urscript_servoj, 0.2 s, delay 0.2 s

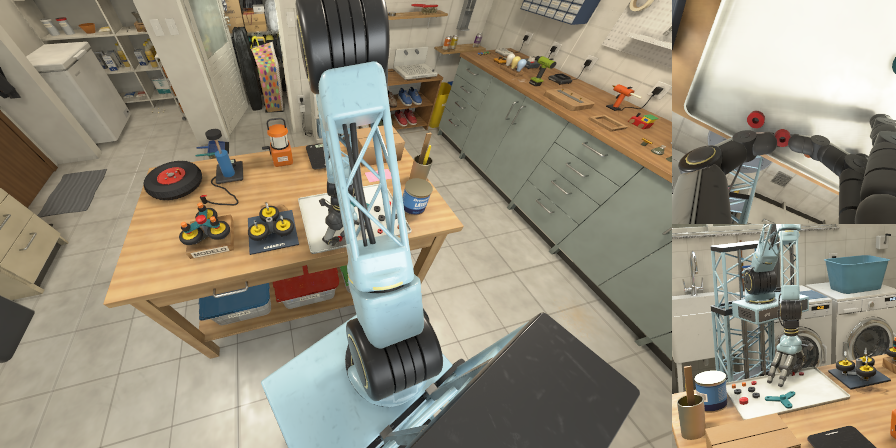R joints 15 33 -11 129 19 19 38, 508 -203 899, 0 0 -100, 18 -98 0, 13, tips 0 -21 158, 30 114 166, 0 15 160, -30 110 168. Torso joints 563. Camera 4 159 1710, 54 -37 -76, -56 -83 0
servoj([0.2652, 0.5766, -0.1857, 2.2549, 0.3274, 0.3309, 0.6630])
rq_move(233)
set_thumb([0.000, -0.021, 0.158])
set_index([0.030, 0.114, 0.166])
set_middle([0.000, 0.015, 0.160])
set_ring([-0.030, 0.110, 0.168])
set_torso([0.563])

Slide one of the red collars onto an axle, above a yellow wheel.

servoj([0.1759, 0.4602, -0.2678, 2.2466, 0.2772, 0.4599, 0.7366])
rq_move(255)
set_thumb([0.000, -0.016, 0.156])
set_index([0.030, 0.100, 0.174])
set_middle([0.000, 0.007, 0.157])
set_ring([-0.030, 0.098, 0.175])
